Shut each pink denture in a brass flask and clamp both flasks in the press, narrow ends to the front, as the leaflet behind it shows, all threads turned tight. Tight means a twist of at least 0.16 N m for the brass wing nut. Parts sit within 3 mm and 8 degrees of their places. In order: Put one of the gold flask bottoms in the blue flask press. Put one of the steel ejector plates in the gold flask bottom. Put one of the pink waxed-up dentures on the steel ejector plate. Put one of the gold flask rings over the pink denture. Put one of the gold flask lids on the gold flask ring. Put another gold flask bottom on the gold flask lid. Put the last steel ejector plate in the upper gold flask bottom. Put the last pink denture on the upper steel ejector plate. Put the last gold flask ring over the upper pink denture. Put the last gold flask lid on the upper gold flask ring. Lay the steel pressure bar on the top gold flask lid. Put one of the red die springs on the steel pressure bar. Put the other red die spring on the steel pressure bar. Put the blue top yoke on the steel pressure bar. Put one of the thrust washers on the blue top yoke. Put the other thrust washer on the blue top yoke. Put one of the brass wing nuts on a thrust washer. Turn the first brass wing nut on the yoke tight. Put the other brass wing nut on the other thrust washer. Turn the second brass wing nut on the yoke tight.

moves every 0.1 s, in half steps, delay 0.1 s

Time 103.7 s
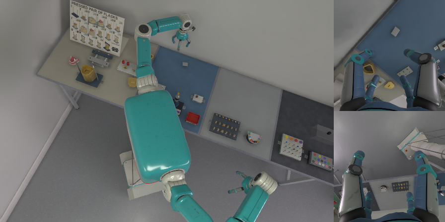C567 R621785274500600500472500596126t500427623i572500623m500572623r428500623e570726224 L559830518500600499596500473076t500548623i542500623m500459623r456500624e493772485

L574570479502482500500t500492500i495500500m500505500r505500500
L540604486500482500500t500495500i498500500m500502500
L512622494500486500500t500493499i486500497m500514497r512500497
L502624498500488498500t500497500i498500500m500502500r503500500
L498614500500490498500t500495499i495500499m500505499r506500499
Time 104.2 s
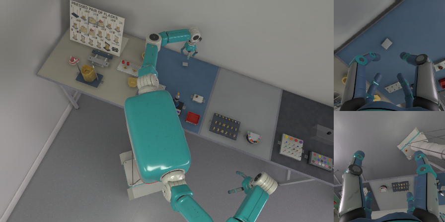C567 R621785274500600500472500596126t500427623i572500623m500572623r428500623e570726223 L573854514499600499599501488055t500538623i531500622m500469622r468500623e508791485

L498598498502494500500t500498500i505500501m500495501r497500501
L498572498t500498500
L498550498500498500500
L498524500r498500500
hold
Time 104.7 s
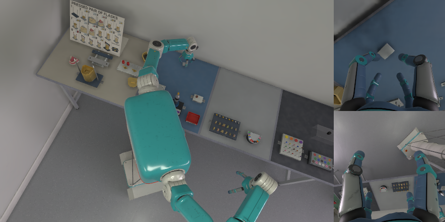C567 R621785274499600500472500596126t500427623i572500623m500572623r428500623e570726224 L573876514499600500600501493056t500535623i534500623m500466623r466500623e512802481

hold
hold
hold
hold
L500496500
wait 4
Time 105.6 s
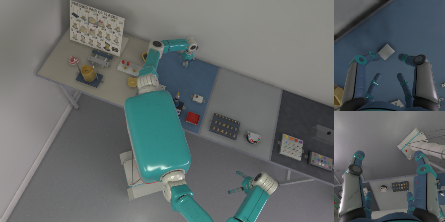C567 R621785274499600500472500596126t500427623i572500623m500572623r428500623e570726224 L573876514499600500600501493056t500535623i535500623m500465623r465500623e512803481

L500496500e502482504
Le506468508
Le508464508
Le510468506
L500496500e510468504
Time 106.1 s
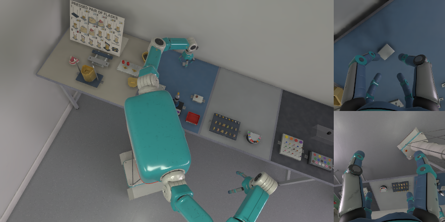C567 R621785274499600500472500596126t500427623i572500623m500572623r428500623e570726224 L573876514499600500600501493056t500535623i535500623m500465623r465500623e514798483

Le514470504
L500496500e512470502
Le514474502
L500496500502500500500e516474502
Le514474500
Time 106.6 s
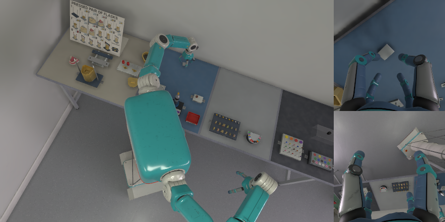C567 R621785274499600499472500596126t500427623i572500623m500572623r428500623e570726224 L573876514499600499600501493056t500535623i535500623m500465623r465500623e517790484

Le516478500
L500496500e516478498
Le512484498
hold
hold
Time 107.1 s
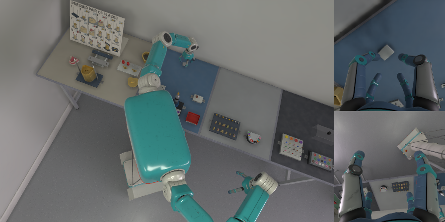C567 R621785274499600500472500596126t500427623i572500623m500572623r428500623e570725224 L573876514500600500600500493056t500535623i535500623m500465623r465500623e521784484

L498498500
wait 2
L492494482500482500500
L486490460500456500500
L484484458500428500500
L488480468500410500500
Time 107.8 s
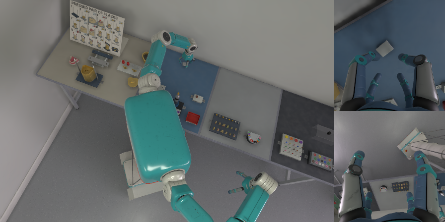C567 R621785274499600499472500596126t500427623i572500623m500572623r428500623e570726224 L572875510500600500600500508056t500535623i535500623m500465623r465500623e519781484

L500482492500400500500
L508488518500396502500
L514494536498396502500e526506494
L518498544498396500500
L516508540500414500500
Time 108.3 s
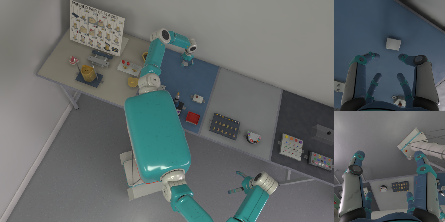C567 R621785274499600500472500596126t500427623i572500623m500572623r428500623e570725224 L572872511500600500555501584056t500535623i535500623m500465623r465500623e519778484

L510522530500438502500
L506520518500466500500
L502508508500488500500
L498498502502498500500
hold
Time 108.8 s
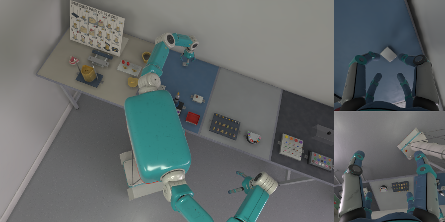C567 R621785274499600499472500596126t500427623i572500623m500572623r428500623e570725223 L575876518500600499508501600056t500535623i535500623m500465623r465500623e526784482

hold
L496520504
L492542508
L494552504
L498548500
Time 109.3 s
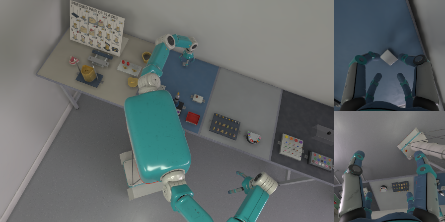C567 R621785274499600500472500596126t500427623i572500623m500572623r428500623e570725223 L574880519499600500508500600056t500535623i535500623m500465623r465500623e527788482

L498536498
L498522500
L500510500
hold
hold
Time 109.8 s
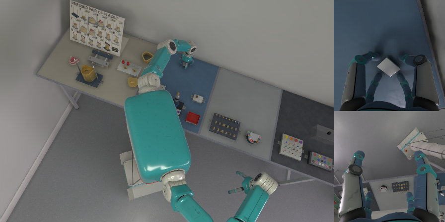C567 R621785274499600500472500596126t500427623i572500623m500572623r428500623e570725223 L574889519500600500508500600056t500535623i535500623m500465623r465500623e530795479

hold
Lt500492500i492500500m500508500r508500500
Lt500489500i488500500m500512500r512500500
Lt500489500m500512500r512500500
Lt500488500i488500500m500512500r512500500
Lt500496500i497500500m500504500r502500500
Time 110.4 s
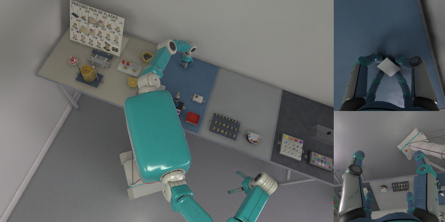C567 R621785274499600500472500596126t500427623i572500623m500572623r428500623e570725223 L574889519500600500508500600037t500525623i527500623m500474623r474500623e530795479

Lt500499498i494500497m500504497r506500497
Lt500499498i491500496m500506496r509500496
Li492500497r509500496
Lm500504498r508500497
hold
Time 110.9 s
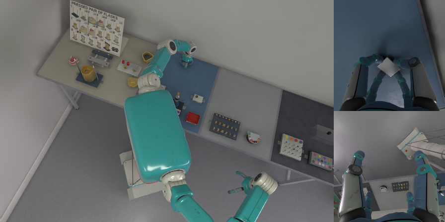C567 R621785274499600500472500596126t500427623i572500623m500572623r428500623e570725223 L574889519500600500508500600029t500521622i526500623m500479622r475500623e530795479

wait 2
L498496498
L498488498
L498470500
L498448500
L498422494
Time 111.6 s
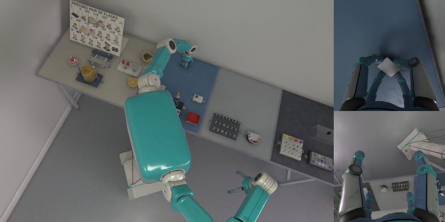C567 R621785274499600499472500596126t500427623i572500623m500572623r428500623e570725223 L574887519499600500508500600029t500521622i526500623m500478622r475500623e528793480

L494400484
L490386470i492501497r508501497
L484386454i492501497r508501497
L478390442i492501497m500503499r508501497
L477396428i492501497r508501497
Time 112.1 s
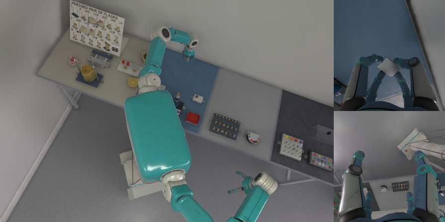C567 R621785274499600499472500596126t500427623i572500623m500572623r428500623e570725224 L572861512500600500508500600029t500521622i526500623m500478622r475500623e516772485

L473408418i492501497r508501497
L471418410i492501498r508501498
L471428410i492501498r508501498
L475440418i492501498r508501498
L479454434i492501497r508501497
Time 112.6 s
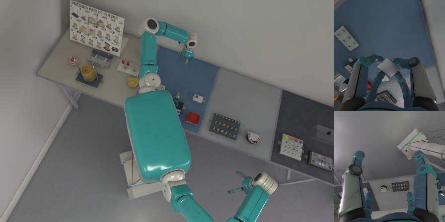C567 R621785274499600499472500596126t500427623i572500623m500572623r428500623e570725224 L565838491500600501508499600029t500521622i526500623m500478622r475500623e499757483

L484468454i492501497r508501497
L490480472i492501497r508501497
Li492501497r508501497
L498496496t500498499i492501497r508501497
Li492501497r508501497
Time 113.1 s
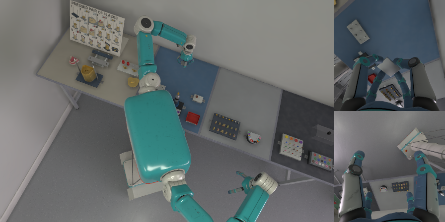C567 R621785274499600499472500596126t500427623i572500623m500572623r428500623e570725224 L562831479500600500508500600029t500521622i526500623m500478622r475500623e494754482

L500498500i492501498r508501497
Li492501497r508501497
Li492501497r508501497
L500500500i492501497r508501497
Li492501497r508501497
Li492501497r508501497
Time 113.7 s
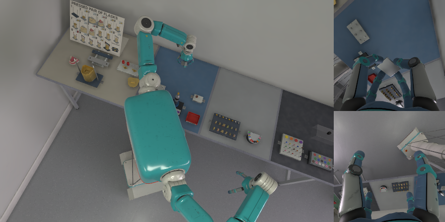C567 R621785274499600500472500596126t500427623i572500623m500572623r428500623e570725223 L562831479500600500508500600029t500521622i526500622m500478622r475500623e494755482

Li492501497r508501497
Li492501498r508501497
Li492501498r508501497 B499500499
Li492501498r508501497 B493500493
Li491501497r508501497 B480500481
Li491501497r508501497 B466501466
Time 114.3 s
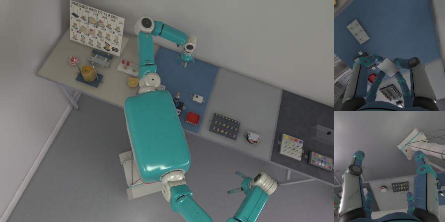C567 R620785273499600499473500596126t500427623i572500623m500572623r428500623e568725223 L562831479500600500509500600029t500521622i526500623m500478622r475500623e493755482

R484494494 L488492494i491501497r508501497 B455501453
R488494496 L494494496500502500500i492501497r508501497 B446500444
R496496498 Li492501497r508501497 B442500436
Li492501497r508501497 B440501427
Li492501497r508501497 B443501426
